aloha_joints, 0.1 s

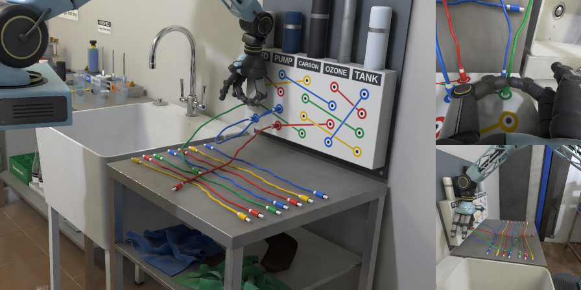R joints -21 55 0 74 11 47 -94, 834 334 998, 3 16 -99, -30 94 14, 0, tips 0 -13 160, 30 95 176, 0 10 162, -30 94 176. Torso joints 632. Base. Camera -33 -1335 1436, 40 87 -30, 91 -40 5
[-0.361, 0.954, 0.003, 1.293, 0.184, 0.816, -1.636, 0.00, 0.000, -0.013, 0.160, 0.030, 0.095, 0.176, 0.000, 0.010, 0.162, -0.030, 0.094, 0.176, 0.632, 0.000, 0.000, 0.000]

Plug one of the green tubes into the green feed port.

[-0.343, 0.936, 0.028, 1.326, 0.177, 0.731, -1.701, 0.00, 0.000, 0.011, 0.142, 0.030, 0.094, 0.177, 0.000, -0.025, 0.133, -0.030, 0.094, 0.176, 0.633, 0.000, 0.000, 0.000]
